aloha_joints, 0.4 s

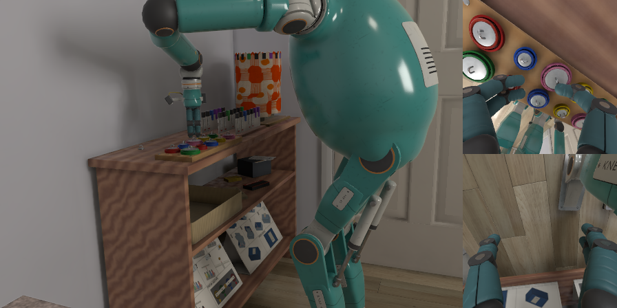R joints 12 6 -17 35 4 -24 -74, 108 -233 265, 0 1 -100, -3 100 1, 126, tips 0 -75 146, 12 74 147, -12 74 147. L joints 88 73 -83 121 -102 71 19, 409 223 768, 0 0 -100, 62 -79 0, 43, tips 0 31 131, 12 -29 131, -12 -29 131. Torso joints 418. Base. Camera -443 1325 995, 53 -82 -20, -84 -54 -3
[1.532, 1.273, -1.448, 2.120, -1.788, 1.241, 0.332, 0.34, 0.000, 0.031, 0.131, 0.012, -0.029, 0.131, -0.012, -0.029, 0.131, 0.208, 0.099, -0.304, 0.611, 0.072, -0.411, -1.290, 1.00, 0.000, -0.075, 0.146, 0.012, 0.074, 0.147, -0.012, 0.074, 0.147, 0.418, 0.000, 0.000, 0.000]

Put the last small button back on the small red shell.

[1.560, 1.258, -1.415, 1.982, -1.708, 1.262, 0.243, 0.23, 0.000, 0.024, 0.130, 0.012, -0.021, 0.131, -0.012, -0.021, 0.131, 0.209, 0.099, -0.304, 0.608, 0.072, -0.410, -1.290, 1.00, 0.000, -0.075, 0.146, 0.012, 0.074, 0.147, -0.012, 0.074, 0.147, 0.418, 0.000, 0.000, 0.000]
